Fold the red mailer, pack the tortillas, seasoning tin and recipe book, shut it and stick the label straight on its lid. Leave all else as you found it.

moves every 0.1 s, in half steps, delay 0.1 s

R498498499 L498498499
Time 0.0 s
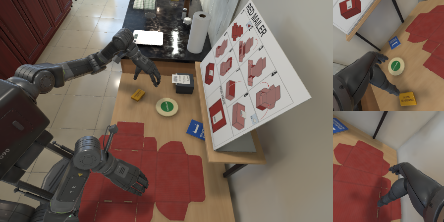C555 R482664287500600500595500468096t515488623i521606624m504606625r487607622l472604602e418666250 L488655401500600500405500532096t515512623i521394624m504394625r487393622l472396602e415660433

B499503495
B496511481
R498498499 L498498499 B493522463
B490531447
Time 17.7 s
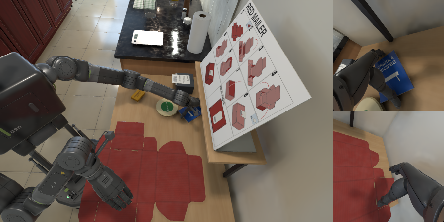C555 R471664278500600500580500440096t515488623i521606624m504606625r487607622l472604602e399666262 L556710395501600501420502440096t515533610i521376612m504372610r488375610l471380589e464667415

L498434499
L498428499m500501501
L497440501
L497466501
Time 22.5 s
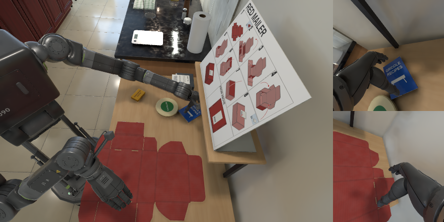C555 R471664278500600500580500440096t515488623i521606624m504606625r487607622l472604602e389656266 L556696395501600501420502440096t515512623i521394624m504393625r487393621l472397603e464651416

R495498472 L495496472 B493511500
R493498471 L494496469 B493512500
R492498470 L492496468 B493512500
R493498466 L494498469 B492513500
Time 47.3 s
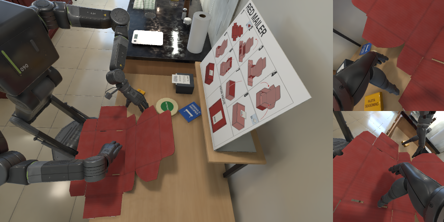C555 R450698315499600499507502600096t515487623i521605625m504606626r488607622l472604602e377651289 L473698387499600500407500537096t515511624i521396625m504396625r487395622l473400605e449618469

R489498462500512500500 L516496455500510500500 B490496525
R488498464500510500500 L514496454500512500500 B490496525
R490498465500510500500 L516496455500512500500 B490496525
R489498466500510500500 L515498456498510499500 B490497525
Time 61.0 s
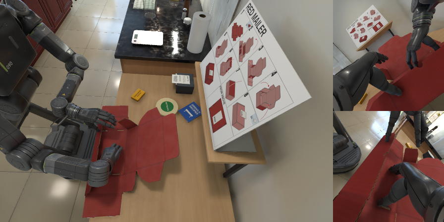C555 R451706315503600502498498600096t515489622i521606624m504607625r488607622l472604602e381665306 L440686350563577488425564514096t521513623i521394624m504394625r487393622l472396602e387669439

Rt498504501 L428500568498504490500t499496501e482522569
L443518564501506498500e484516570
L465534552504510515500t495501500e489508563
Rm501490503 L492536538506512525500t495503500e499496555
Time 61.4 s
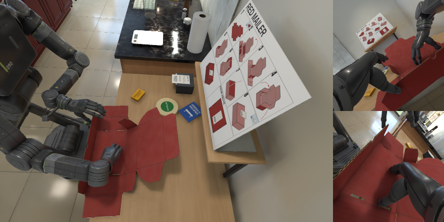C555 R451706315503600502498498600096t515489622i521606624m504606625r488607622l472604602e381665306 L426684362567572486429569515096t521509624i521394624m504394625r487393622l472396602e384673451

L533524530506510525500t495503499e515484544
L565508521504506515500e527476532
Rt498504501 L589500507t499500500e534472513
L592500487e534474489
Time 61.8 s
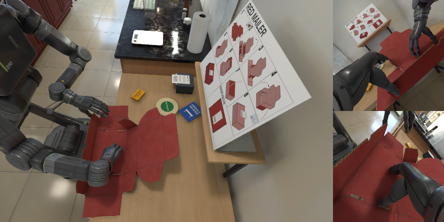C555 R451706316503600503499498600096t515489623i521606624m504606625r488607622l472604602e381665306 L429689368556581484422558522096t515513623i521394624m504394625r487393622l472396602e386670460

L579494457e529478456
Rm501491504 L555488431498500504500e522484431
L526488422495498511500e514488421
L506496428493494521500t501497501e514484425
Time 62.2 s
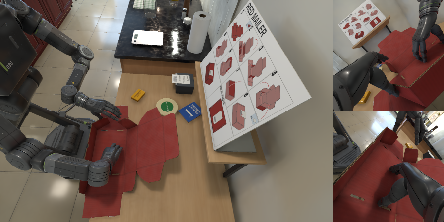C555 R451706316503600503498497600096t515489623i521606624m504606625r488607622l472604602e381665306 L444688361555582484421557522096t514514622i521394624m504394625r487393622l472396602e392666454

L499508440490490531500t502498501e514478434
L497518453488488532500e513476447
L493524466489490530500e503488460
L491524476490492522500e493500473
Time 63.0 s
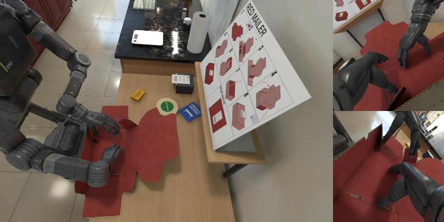C555 R451706315503600503499497600096t515490623i521606624m504607626r488607622l472604602e381665306 L441693344531593479406534509096t515511623i521394624m504394625r487393622l472396602e393662436

L524470539511508476500t501502499
Rm501490503 L516470542511510470500
Rt499504501m501490503 L507478538511510472500
L500486533509508475500t500501500
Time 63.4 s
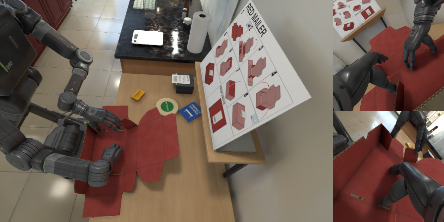C555 R451706315502600502498498600096t515489622i521606624m504607625r488607622l472604602e381665306 L444689350543589482412546516096t516512623i521394624m504394625r487393622l472396602e395661442

L482490536504504482500t499500500e504502539
L459494543501502487500
L432496557499502487500t499500500
L419504569498500484500e471526564
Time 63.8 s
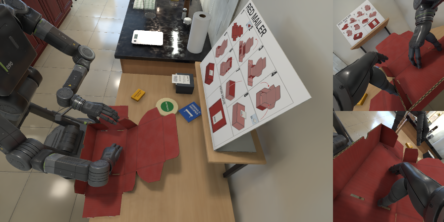C555 R451706315502600502498498600096t515489622i521606624m504606625r488607622l472604602e381665306 L440686357554582484420557521096t516512623i521394624m504394625r487393622l472396602e396662450

L414524580496496479500e459532567
L425546578494492473500e450534561
L442574575492490468500e444538551
Rt499504501 L471586564491490467500e449534534
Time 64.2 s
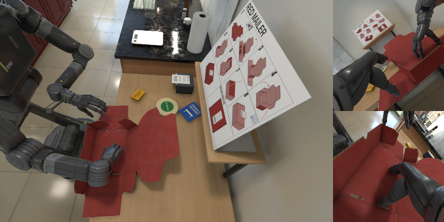C555 R451706315503600502498498600096t515489623i521606624m504606625r488607622l472604602e381665306 L424689372566573483429568518096t515512623i521394624m504394625r487393622l472396602e388668463

Rm501490504 L515580544493492473500e471520515
Rt499504501 L554562527496494480500e494506499
L570532510e511492494
L560506507e517488501
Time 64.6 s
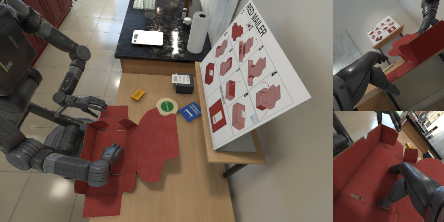C555 R451706316503600503498497600096t515489623i521606624m504606625r488607622l472604602e381665306 L425703381580558484443581511096t515512623i521394624m504394625r487393622l472396602e382672467

L536472508500500500500e519484511
L515448507e518482519
L506414496e523478513
Rt499503500m500491502 L506398483e526478501
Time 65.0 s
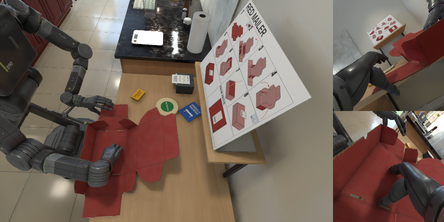C555 R451706315503600503498497600096t515489623i521606624m504606626r488607622l472604602e381665306 L432700383581557484444582511096t516513623i521394624m504394625r487393622l472396602e385669468

L508394462e530480476
L511404441t499497501e531484450
Rt499504501 L515418419e527486425
Rm501491503 L514436405e522490407
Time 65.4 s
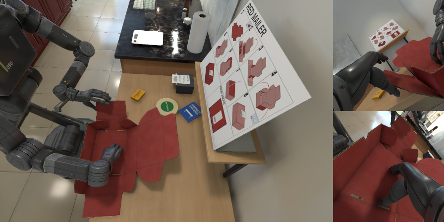C555 R451706316503600503498497600096t515489622i521606624m504606625r488607622l472604602e381665306 L433682378581557484444582511096t515514622i521394624m504394625r487393622l472396602e391665465

L512460391t501497501e511494393
Rm501492503 L509484392e488508396
L508500405e472516411
Rt499504501 L506510428
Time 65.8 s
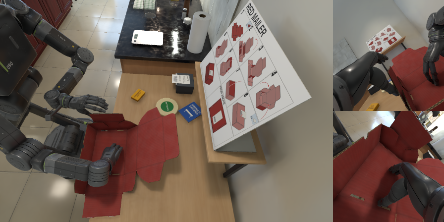C555 R451706316503600503498497600096t515489623i521606624m504606625r488607622l472604602e381665306 L435671357581557485444582511096t513512623i521394624m504394625r487393622l472396602e393664446

L505510460t505498501
Lt507498501
Lt510498502
Rt499503501 Lt511498502
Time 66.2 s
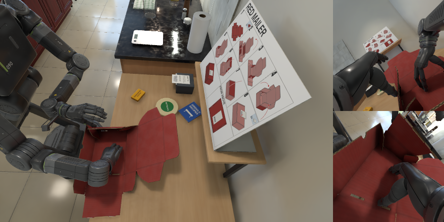C555 R451706315503600503498498600096t515489623i521606624m504606625r488607622l472604602e381665306 L436672347581557485444582511096t509512622i521394624m504394625r487393622l472396602e390666437

Lt512498502
L503500508t512498501
L500494533499500502500t513498501
L495492564500500504500t512499501
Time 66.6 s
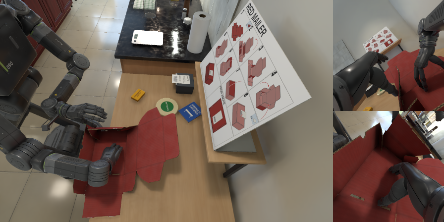C555 R451706316503600503498497600096t515489623i521606624m504606625r488607622l472604602e381665306 L436672348580557485444582512096t512511623i521394624m504394625r487393622l472396602e390666437

Rm501492503 L484500594500502509500e504508594
L471508603501504513500t504502500e499506605
Rt500502500 L458514588502506516500t499502499
R494524499 L459514556503508517500i500501500m500501500r500501500l500501500
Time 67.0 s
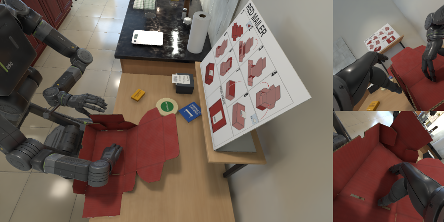C555 R451706315503600502498498600096t515490623i521606624m504606625r488607622l472604602e381665306 L432672363577561484440579513096t523510624i521394624m504394625r487393622l472396602e391667453

R494500499 L480504515505510518500t493500500
R496472494491504505500e495492482 L508490482507512519500t493498501i500502501m500503500r500503500l500501501
R499436478492510503500t500500501e492476455 L523476458509516524500l501502502
R503418455495518502500t500497500m500502499e490460434 L528474449511520529500t497498501i500503501m500503500r500503500l500501501
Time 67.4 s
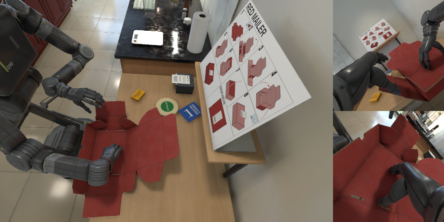C555 R450705315501600501499499600096t515492623i521606624m505601628r488607622l472604602e381665305 L427673368568571481432571520096t518511624i521396624m504395625r487394622l472397602e390667460

R502438427497530501500t500497500m499506498 L524484447514522533500m500502500l500502501
R505468401500538500500m499507498 L523498453516520533500t499497500i500503500m500503500r500503500l500501501
R506488391500540500500t500499500 L523514460516518532500t500494501i500502500m500501500
R507492387500542500500m500502499 L525526463516518532500t500499500i501500500m500501500r500501500l500499499e526466472
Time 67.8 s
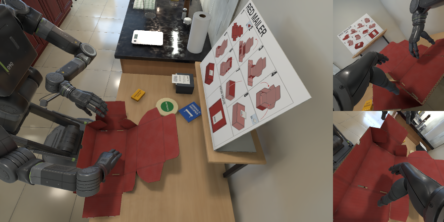C555 R452693302500600499517501599096t515488623i521606624m504604626r488607622l472604602e378659294 L432671358549585480423553535096t515509624i521399625m504398625r487398622l472399604e397661454

R507494387500542500500 L524536467518518532500t500499501i500501500m500501500l499500500e526468472
R509494392501542498500 L523542469518518532500t500496502i500504501m500502501l500499500e521470468
R511496402499542497500 L521546468519518531500t500493502i500505501m500503500e517474462
R519498419498542499500 L521548468519518531500t500502499i500498500m500501500e524458461
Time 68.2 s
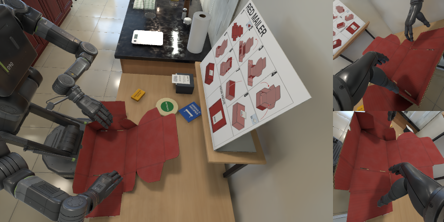C555 R454692279500600500544500590096t515488623i521606624m504606625r488607622l472604602e378653288 L436678350526595487419530550090t515505625i521401626m504399625r487399622l472401605e402655448

R531504441498542499500 L521556468519516531500m500499499e530444454
R542508464498540499500 L521568472517514530500m500498500e528438453
R551514488498540499500 L518586480514512522500m500499500e509468456
R557518504498542499500 L509596489507508514500e492502464
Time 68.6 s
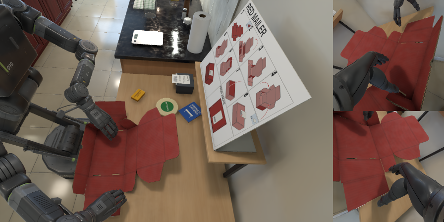C555 R460693266500600500568500574096t515488623i521606624m504606625r488607622l472604602e381648286 L440690344505600498421505561092t515506624i521399626m504400625r487399622l472400605e407645440

R563520515498542499500 L502586496504504506500
R560520523499538497500 L497564501
R547520528499530497500 L497542503
R529520528500520500500 L495532506
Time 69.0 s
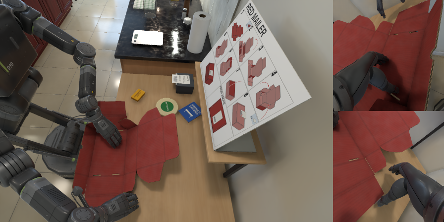C555 R472698268500600500585500552096t515488623i521606624m504606625r488607622l472604602e386647291 L442706342499600502424498565093t515507624i521399626m504400625r487399622l472400605e405646435

R516514518500510500500 L494530517
R506506507500504500500 L496530529504502506500m501500502
R498500505498502499500 L495530544504504506500m501500502
R492498514498502499500 L495530555503504503500i500500499m500501502
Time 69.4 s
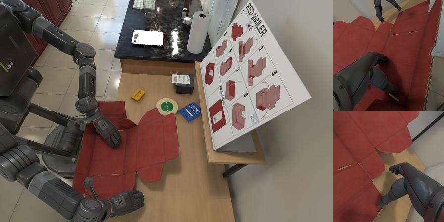C555 R475701271500600500590500544096t515488623i521606624m504606625r488607622l472604602e388649294 L442706343500600500424501565092t516506624i521399625m504399624r487399622l472400605e405647436

R487498523500504500500 L496530557505504502500t497501500m498504503
R488498527500506500500 L498530548505502502500t495502500i500501500m498507503
R488498526 L500530524t494501500m497509503
R490498517500504500500 L500530504t493502499m497506502l500498499
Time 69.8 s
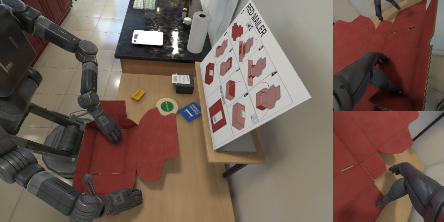C555 R473700274500600499591500541096t515488623i521606624m504606625r488607622l472604602e383654294 L441706349500600499427501568095t520505625i521399625m506392624r487399622l472400605e406648443

L499530502t495502499m498508501l499500500
L499530506t497498500i500502500m499502501
R502500501 Lt499491502i500504501m500503501l500501500
Lt499489502m500503502
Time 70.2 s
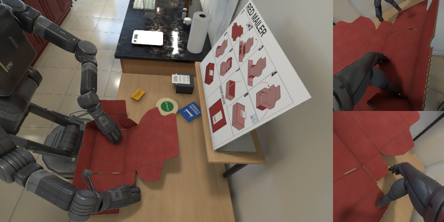C555 R472700276501600499592500540096t515488623i521606624m504606625r488607622l472604602e381657294 L441706348501600499426502568096t516509624i521400625m504395624r487399622l472400604e405648442

Lt499492502i500502501
R499506508502498501500
R489516519503494499500 Lt499492502
R460512519504494495500 Lt499489502i500503501m500504502
R428498509504498491500 Li500504501
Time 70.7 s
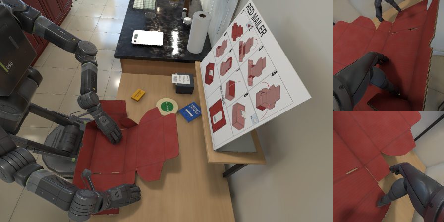C555 R471702278501600501591499541096t515488623i521606624m504606625r488607622l472604602e380658294 L441706348501600499426501568096t516508624i521401626m504395624r487399622l472400604e405648442

R405494506508494488500
R405498507510488483500i503493503
R429490516509478484500i503495502
R458478529505468489500
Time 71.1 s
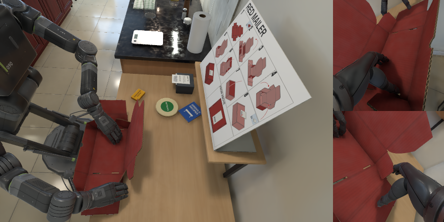C555 R456700279510599506589488544096t515488623i520607624m504606625r488607622l472604602e362667292 L441706348501600499426501568095t516508624i521402626m504396624r487399622l472400604e405648442

R496468547502466496500
R523470561501472498500
R531484578502490501500
R522504591502510501500i500501500
